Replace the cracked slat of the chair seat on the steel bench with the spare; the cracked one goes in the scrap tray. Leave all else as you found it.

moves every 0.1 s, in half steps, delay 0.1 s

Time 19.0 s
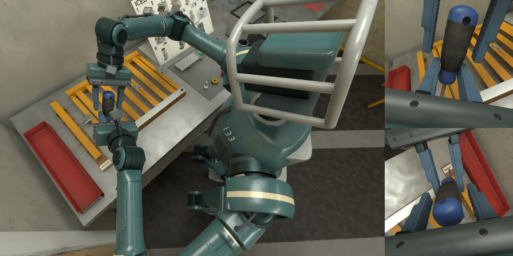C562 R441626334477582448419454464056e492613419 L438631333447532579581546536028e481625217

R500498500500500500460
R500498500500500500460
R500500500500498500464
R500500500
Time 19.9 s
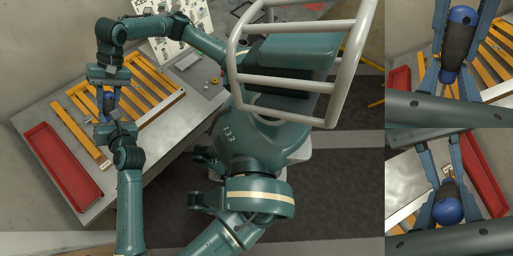C562 R441626334477582448419454464033e492614419 L438631333447531579581546536028e481625217

hold
hold
hold
hold
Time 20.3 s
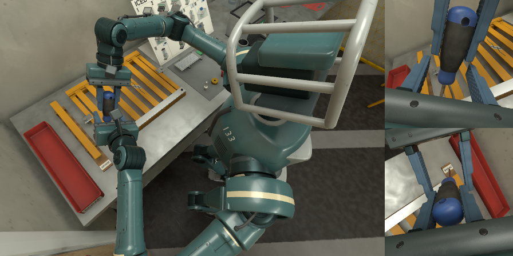C562 R441626334477582448419454464033e492614419 L438631333447532579581546536057e481625217

hold
L506496489
L518490473
Re500498500 L527484458500498497500e532482461
L530484450500496493500e540478455
R498502499505502496500 L525494454501490488500
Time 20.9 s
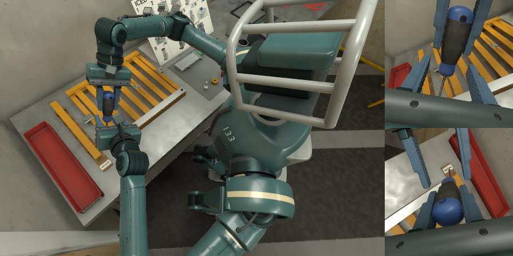C562 R441626334477582448419454464033e492613419 L441630329447532579581546536057e485623212

R494506495514506491500 L514506465503484480500
R487512490521510486500 L507514475502480474500
R484516491526512482500 L503518480502478471500
R484514491529512482500 L502518484502476471500
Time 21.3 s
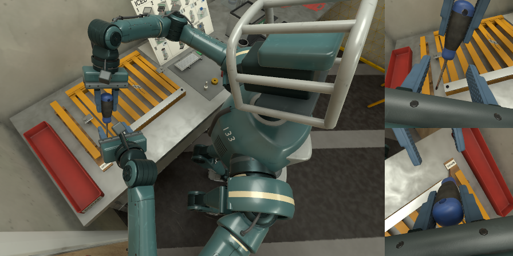C562 R439628333481588456414463464033e489610413 L446630320443538573582533546057e490621207

R486512489529512482500 L502518484502476471500
R486512489529510482500 L502518484502478471500
R484512491529510482500 L502518481503478472500
R486510492527512485500 L502518484502478474500
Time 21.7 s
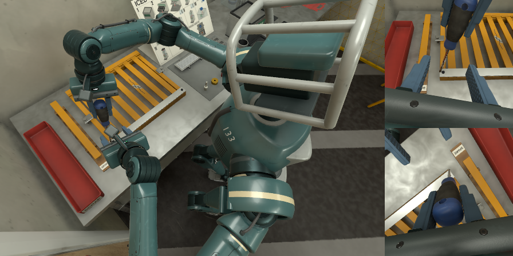C562 R436631331492597478407485465033e484604398 L446634316441550564578514561057e489621208

R490510493524510488500 L503516487501482478500
R494506495516506492500 L502510491501488486500
L501506496500494493500
R500500500501500498500
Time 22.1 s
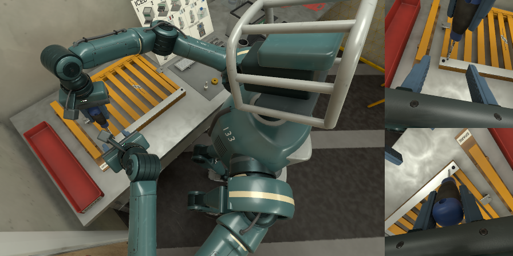C562 R434633329501600496404499471033e482601384 L446637313442558557570501571057e488620209

hold
hold
R488508496502500501500
R478516493503500502500
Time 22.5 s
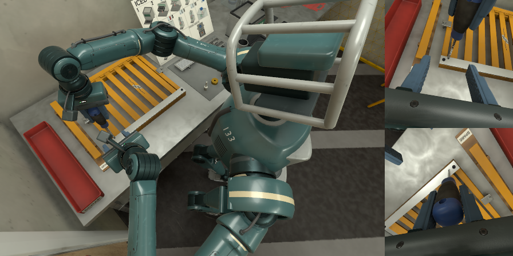C562 R434633329501600496404500471033e482601383 L446637313442559556570500572057e488620209

R485518493
R496516499
R499514502
R500510500
